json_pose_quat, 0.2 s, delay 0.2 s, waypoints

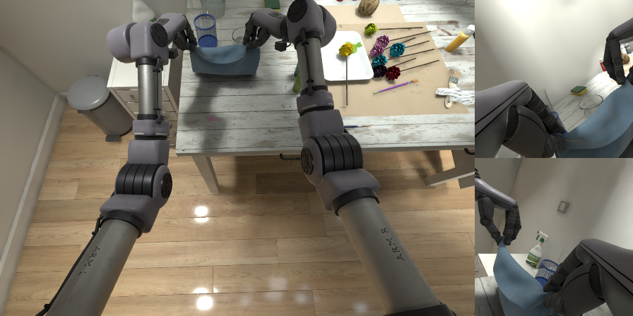R 784 -55 933, 19 44 -88, 75 51 42, 0, tips 13 37 125, 21 51 126, 5 52 126, -11 47 122, -28 49 109. L 785 115 934, 31 -34 -89, -86 29 -42, 0, tips 15 -36 125, 21 -51 126, 5 -51 126, -11 -47 122, -28 -48 109. Base. Camera 216 -2 1419, 36 -1 -93, -4 -100 0
{"right": {"position": [0.784, -0.055, 0.933], "rotation": [0.015, -0.430, -0.868, -0.248], "gripper": 0.000, "thumb": [0.013, 0.037, 0.125], "index": [0.021, 0.051, 0.126], "middle": [0.005, 0.052, 0.126], "ring": [-0.011, 0.047, 0.122], "little": [-0.028, 0.049, 0.109]}, "left": {"position": [0.785, 0.115, 0.934], "rotation": [0.036, -0.547, 0.803, -0.234], "gripper": 0.000, "thumb": [0.015, -0.036, 0.125], "index": [0.021, -0.051, 0.126], "middle": [0.005, -0.051, 0.126], "ring": [-0.011, -0.047, 0.122], "little": [-0.028, -0.048, 0.109]}, "base": [0.000, 0.000, 0.000]}

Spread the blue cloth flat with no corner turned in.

{"right": {"position": [0.677, -0.054, 0.850], "rotation": [0.046, -0.402, -0.902, -0.151], "thumb": [0.020, 0.075, 0.105], "index": [0.019, 0.029, 0.115], "middle": [0.005, 0.040, 0.120], "little": [-0.029, 0.049, 0.109]}, "left": {"position": [0.677, 0.116, 0.851], "rotation": [-0.004, -0.551, 0.821, -0.148], "thumb": [0.020, -0.073, 0.106], "index": [0.019, -0.029, 0.115], "middle": [0.005, -0.040, 0.120], "little": [-0.029, -0.049, 0.109]}, "base": [0.000, -0.001, 0.000]}
